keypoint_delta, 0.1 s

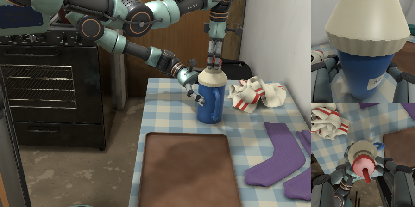R 206 509 1183, -1 100 -1, -22 -1 -97, 58, tips 0 -38 146, 12 36 146, -12 37 146. L 204 646 1186, 69 30 -66, -69 1 -72, 88, tips 0 55 145, 12 -50 147, -12 -51 147. Base. Camera 741, 0 50 87, 100 0 0

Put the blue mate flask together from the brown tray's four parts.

R499500500464501495537501505t500501500i500501500m500500500 L500500500510501511489501489t500468498i500527497m500527498 B500500500
